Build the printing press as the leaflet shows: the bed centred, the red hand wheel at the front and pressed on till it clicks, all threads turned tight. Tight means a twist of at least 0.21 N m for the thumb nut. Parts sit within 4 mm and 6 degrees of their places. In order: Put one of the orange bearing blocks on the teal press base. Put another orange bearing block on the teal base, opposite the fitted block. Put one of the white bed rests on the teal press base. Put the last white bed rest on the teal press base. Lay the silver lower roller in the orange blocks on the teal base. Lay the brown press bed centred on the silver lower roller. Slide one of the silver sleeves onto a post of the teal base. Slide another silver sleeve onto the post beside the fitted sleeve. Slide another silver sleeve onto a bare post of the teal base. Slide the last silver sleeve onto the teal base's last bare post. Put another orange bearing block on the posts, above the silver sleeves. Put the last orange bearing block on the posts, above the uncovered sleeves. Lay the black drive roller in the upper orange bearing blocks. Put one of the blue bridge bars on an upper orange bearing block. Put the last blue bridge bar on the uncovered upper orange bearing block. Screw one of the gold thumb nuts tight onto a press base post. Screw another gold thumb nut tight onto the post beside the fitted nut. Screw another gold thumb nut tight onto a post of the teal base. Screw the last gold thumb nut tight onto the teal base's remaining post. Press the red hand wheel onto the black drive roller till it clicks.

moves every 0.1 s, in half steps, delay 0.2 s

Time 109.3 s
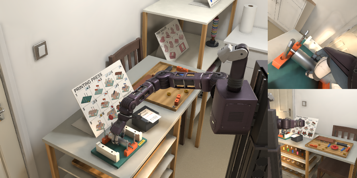C533 R483775549501600499439500421027t512519604i519559605m504559605r491536547l482535543e544720614

hold
hold
hold
hold
R502498499t502516496i500491498m500492498
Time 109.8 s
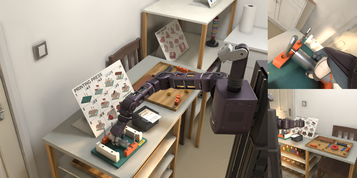C533 R484777549501600499439500421028t511519604i519559605m504559605r491536547l482535543e544721614

Rt500499500i500499500m500499500
Rt500498500i500502500m500502500
Rt500496500i499504500m500504500
R502500499t500490500i500511500m500510500r500500501l500500501
Rt501491500m500510500r500500503l501498504
Rt501495500i501505500m501505500r500499503l500499503
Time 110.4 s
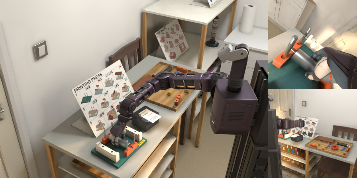C533 R484777549501600499439500421034t511515604i519562605m504562606r491536547l482535543e544721614

Rt501500500r500498505l501498504
R502490499r500499503l500500503
R502474499r500500503
R504444502500502500500t500501500r500500502l500500501
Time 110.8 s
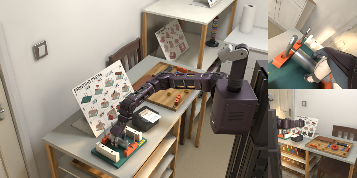C533 R484777549501600499439500421047t512509604i520569605m505569606r491534552l482533547e544721614

R506416510500504500500l500500501
R511406533500510500500r500500501e514442541
R519414564498518501500r500500501e529444562
R528438591498526501500t500488500i500512500m500512500e551458581
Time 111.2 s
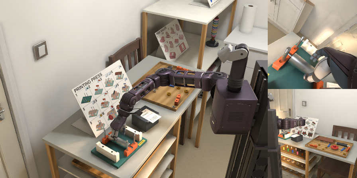C533 R484766551501600499438500422047t513510604i520569605m505569606r491534554l482534549e544717616

R534464608500532500500t500480499i500518500m500521500e562478584
R534484615500534500500r500499501
R535496617500534500500i500510498m500511499
R534500615500534500500
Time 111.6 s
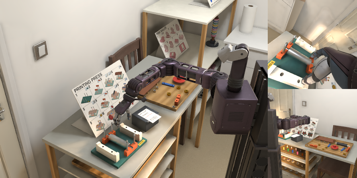C533 R489755569500600498425499434075t512496605i520583606m506583606r491534555l482534549e552709630

R534500615500534500500
R535500617501536502500
R535500617501536502500
R535500617501534502500
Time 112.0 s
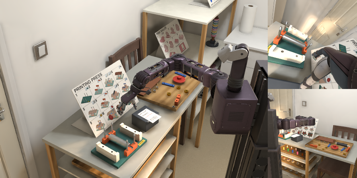C533 R495755592499600498412498453081t512490603i520587605m506590605r491534556l482534549e566708644

R534500615500534500500
R535500617500534500500e576490531
R535500617501534502500e572488526
R534500618501534502500
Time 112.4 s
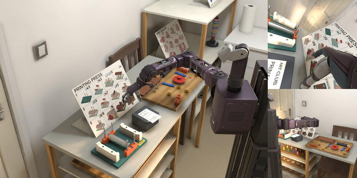C533 R501755615498600498403497475081t512490603i520587605m506590605r491534556l482534549e582708652

R534502618501536502500
R533500616503536501500
R534500615503534501500
R534500615500534500500
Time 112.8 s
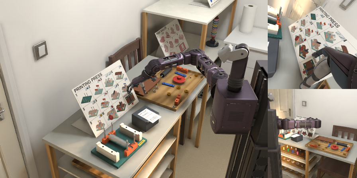C533 R507756638496600499400496498081t512490603i520587605m506590605r491534556l482534549e595707657

R535500617500534500500
R534500618503536501500
R534500618503536501500
R533502616503534501500
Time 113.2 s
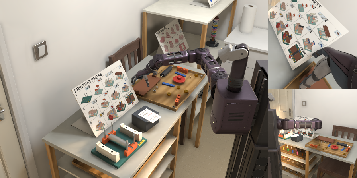C533 R513756661496600500402496521081t512490603i520587605m506590605r491534556l482534549e604706658

R534504618501534502500
R531520610503534501500
R527544596503530501500
R519564568503522501500
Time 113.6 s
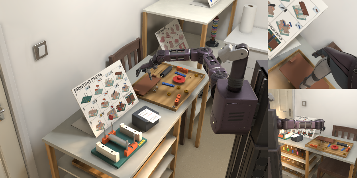C533 R520757686495600502411495545081t512490603i520587605m506590605r491534556l482534549e608706658

R511572536
R504564510
R502548499
R500526496
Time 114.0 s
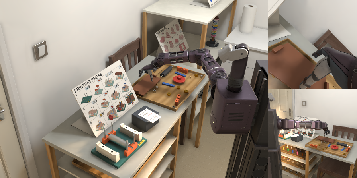C533 R523770696495600503416495554081t512490603i520587605m506590605r491534556l482534549e604708658

hold
hold
hold
hold
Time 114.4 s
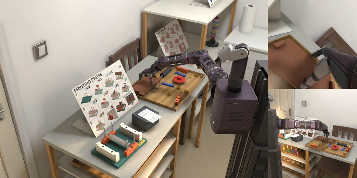C533 R523774696495600503416494553081t512490603i520587605m506590605r492534556l482534549e603709658

hold
hold
hold
hold
R498500497
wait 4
Rt500497499i500506498m500501499r500500501
Rt500490495i499513493m499507496r500501512l501498505
Rt499484490i498518489m499514491r497521536l500505525
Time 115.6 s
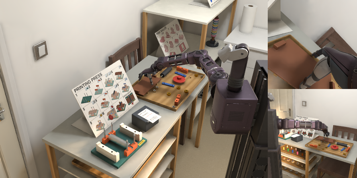C533 R522774696495600503416494553081t512490603i520587605m506590605r491534556l482534549e603709658

Rt499483488i498517488m498514491r497553540l496533538
Rt498488490i499514489m498515489r495575519l491566522
Ri500510491m499509493r499559499l493565500
Ri500504495r502531490l496540485
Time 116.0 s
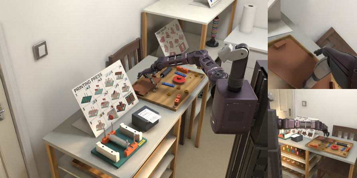C533 R522774696495600503416494553081t512475595i518603597m504601598r489550590l481537574e603709658

Rt501499499i500501499r502510494l500513489
Rt502502502i500493505m500495504r501498502l501502498
R503504498t502504504i500494505
R503508498i500494504m500495504
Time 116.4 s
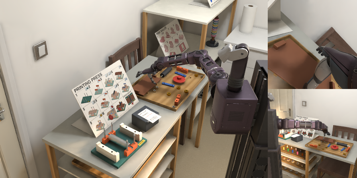C533 R522774696495600503416494553081t511469589i518611589m503610591r489609589l475601575e603709658

R503512498i500499501m500499500
R501512497t500503501i500497501m500499500
R501520497t500501500i500499500m500499500
R501528497t500502501i500498502m500499501
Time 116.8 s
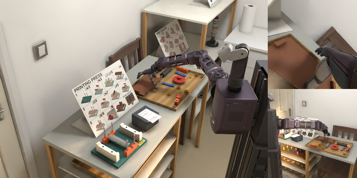C533 R523776696495600503416494553081t513473593i518605594m503605595r489605592l475601575e603710658

R501528497t500506504i500496503m500498502
R499524498t500499500i500498502m500497503r500496503l501496504
R499516498t500502502i500495504m500496504l501495504
R499510498i500499500m500495503r500496503l501495504
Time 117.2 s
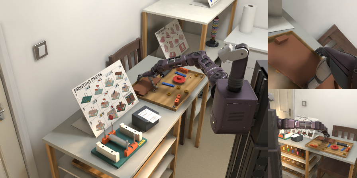C533 R523780696495600503416494553081t513476595i518602596m503604596r489605592l475601575e601711658

R499504498t500499499m500499500r500494504l500495504
Rt500505502i500496501m500499499
Rt500512505i500493503m500498500l500498502
Rt500517508i500492504m500496501r500498501
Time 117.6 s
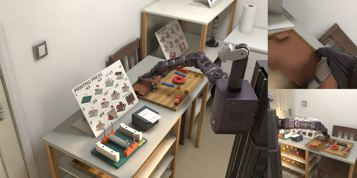C533 R522782696495600503416494554081t513475595i518601597m503600599r489600596l477595580e600712657

Ri500491504r501497501
Rt499514506i500489505m500494502l500499501
hold
hold
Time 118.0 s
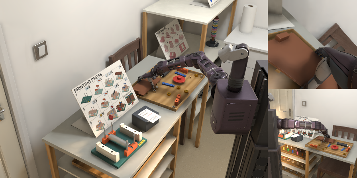C533 R522782696495600503416494554081t513479597i518600597m503600598r489600597l476593582e600712657

R501486497m500494502
R501466497
R499430498
R501398497
R500376496500500500500
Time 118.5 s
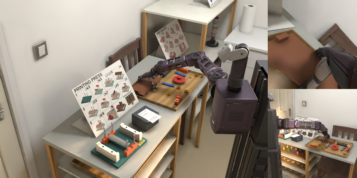C533 R522779696496600503416495554081t513480598i518599598m503599599r490600597l476592583e602710658

R500372493t498511504r500496502
R497376483
R492384468
R485400441500502500500
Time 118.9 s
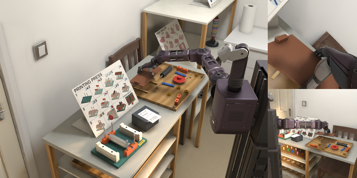C533 R522760696496600503416495554081t513480598i518599598m503599599r490600597l476592583e606707658

R476422416
R470444396
R469464385
R468482381500502500500
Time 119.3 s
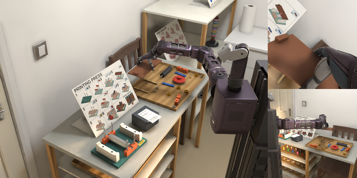C533 R520741686496600503416495554081t513480598i518599598m503600599r489600597l476592583e608704658

R467494379
R467502379t498509503i499489504m501493502r500495502
R467506379497502499500
R468512381
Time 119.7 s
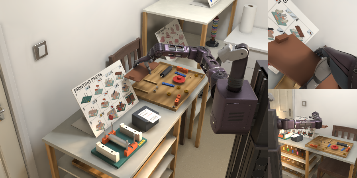C533 R513736662495600504417494556081t513480598i518599598m503600599r489600597l476592583e600705658

R468514381
R468516381
R468516381500502500500
R469514383t497508503i500488505e421428464
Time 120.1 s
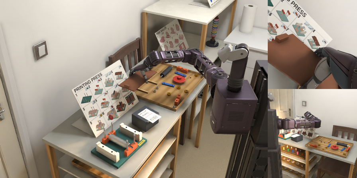C533 R508739642496600503418495557081t513480598i517599598m504599599r489600597l476592583e591706656

R470514384500502500500e417428453
R471514386500502500500e417438446
R469516383e411450433
R469516383500502500500e414448422
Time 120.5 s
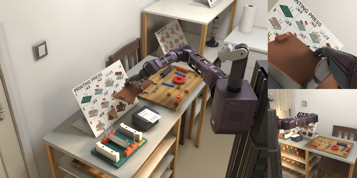C533 R502742620496600503418494557081t513480598i518599598m504599599r489600597l476592583e576695649

R470516380e414446407
R471514381500502500500e420442394
R472514383e430446384
R470514384500502500500e436456375
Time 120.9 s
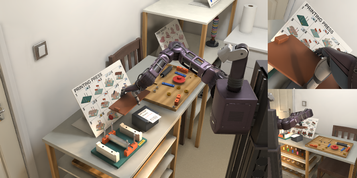C533 R496746597496600504419494558081t513480598i518599598m504599599r489600597l476592583e559685633

R470514384t498507502m500493502r500494502e444478380
R469514383498502501500e449502388
R470518384498502501500e456514388
R472530390e463526391
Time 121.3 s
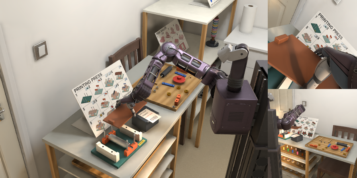C533 R490749575496600504420494559081t513480598i518599598m504599599r489599597l476592583e546677610

R475540400
R483552428
R492558460500502500500
R498550485
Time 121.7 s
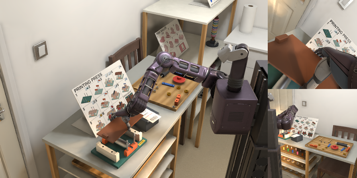C533 R484755554496600503420495560081t514481598i518599598m503599599r489599597l476592583e539682589

R501532494
R502512499
hold
Rt496507502m501492502
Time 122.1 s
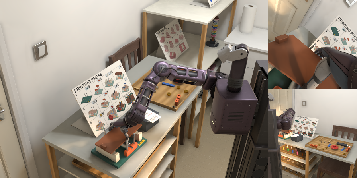C533 R483766549496600503421495561081t514481598i518599598m503599599r489599597l476592583e536690583

hold
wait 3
R504496500
hold
hold
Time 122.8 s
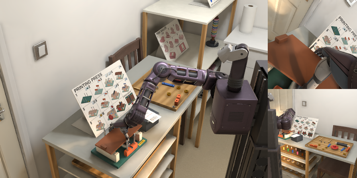C533 R483766549496600503421495561081t513481598i518599598m504599599r489600597l476592583e536690584

hold
R503502498499498506500
R505506497496496509500
R505506497496496509500i500487505r501493503
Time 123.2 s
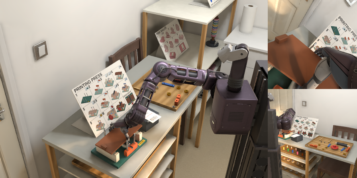C533 R483766549496600503421495561081t513481598i518599598m504599599r489600597l476592583e536690584

R503504498497498507500
R501504497498500504500
R501506497
R502508499e500502496
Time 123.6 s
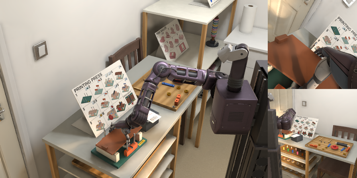C533 R484767549491600501420492559081t513481598i518599598m504599599r490600597l476592583e536690585

R503510498e497506492
R503510498e497506492
R502508499
hold
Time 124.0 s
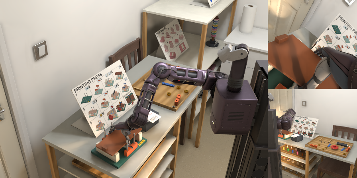C533 R484770549490600500420492560081t513481598i518599598m504599599r490600597l476592583e536691584

hold
R502502499
R502502499
Rm500491503r501492503
hold
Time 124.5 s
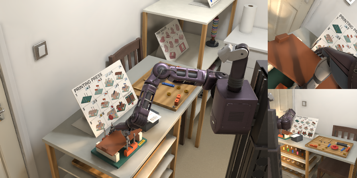C533 R484770549491600500420493560081t513481598i518599598m504599600r490599597l476592583e536692584

hold
R502488499504500502500
R499474498504500500500
R499466498506500499500
R501466497
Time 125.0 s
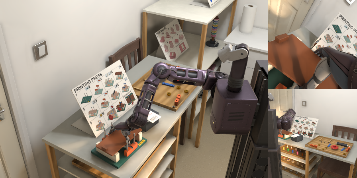C533 R484770549491600500420492560081t513481598i518599598m504599600r490599597l476592583e536692584

Rt496505502i500488504m501492501r500493503
hold
R502496499
Rt497507502m501492502r500492503
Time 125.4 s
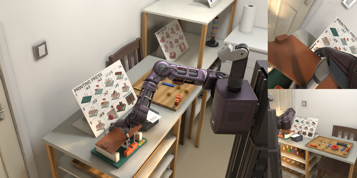C533 R483765549492600502420492559081t513481598i518599599m504599600r490599597l476592583e536689584

hold
Rt497508503i500488505m500492502
Ri500487505
hold
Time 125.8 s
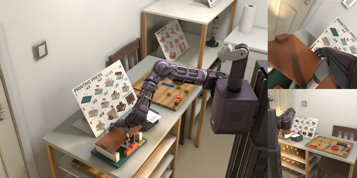C533 R483765549492600503420492559081t513480598i518599598m504599600r490599597l476592583e536689584

hold
R502502499
R502508499
R502510499
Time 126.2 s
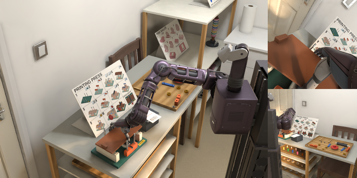C533 R483765549492600502420492560081t513480598i518598599m504599600r489599598l476592583e536689584

R502508499
R502506499
R502506499
R502508499
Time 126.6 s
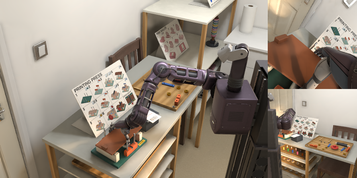C533 R483767549492600503420492560081t513480598i518598599m504599600r489599598l476592583e536691584

R502510499
R503510498
R503508498
R502504496
